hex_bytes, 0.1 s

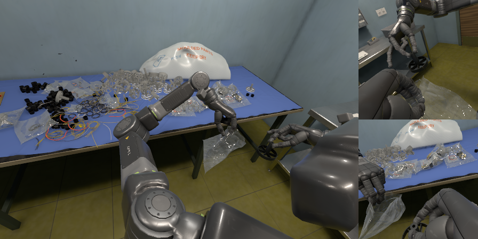R 378 411 381, -74 67 -6, 1 9 100, 2, tips 16 35 124, 16 60 125, 6 45 63, -15 127 112, -22 41 51. L 213 437 439, 10 92 -37, -97 17 18, 0, tips 16 -48 121, 21 -58 121, 4 -59 125, -10 -37 59, -21 -38 54. Camera 633, 6 65 75, 100 -9 0

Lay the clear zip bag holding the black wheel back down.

8208067E980D7B3804FFF8008008008008008008008008008008008008008008008017FF8078B07CF81CFFF800800800800800800800800800800800800800800800
